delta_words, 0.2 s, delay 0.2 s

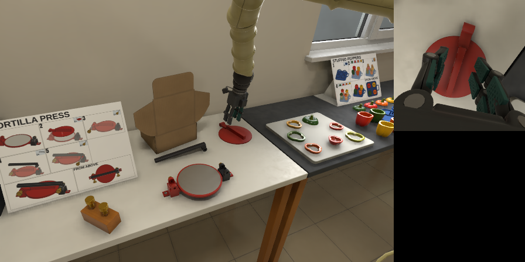R 178 534 978, -10 98 15, 82 0 57, 49. Base. Camera 621, 0 53 85, 100 0 0

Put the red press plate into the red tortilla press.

R left 1 down 15 away 3 tipaway 0 B500500500
